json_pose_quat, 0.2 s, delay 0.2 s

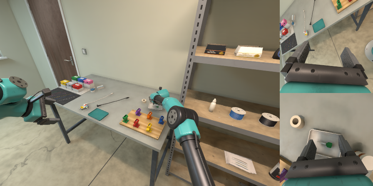R 960 -263 63, 64 2 -77, 2 -100 -1, 66. L 552 358 322, 63 -38 -67, -77 -37 -52, 94. Camera 60 -9 677, 87 -9 -49, -10 -100 0
{"right": {"position": [0.960, -0.263, 0.063], "rotation": [0.010, -0.940, -0.007, -0.341], "gripper": 0.066}, "left": {"position": [0.552, 0.358, 0.322], "rotation": [0.048, -0.724, 0.559, -0.401], "gripper": 0.094}}

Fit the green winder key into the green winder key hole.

{"right": {"position": [0.965, -0.263, 0.057], "rotation": [0.009, -0.939, -0.007, -0.343]}}
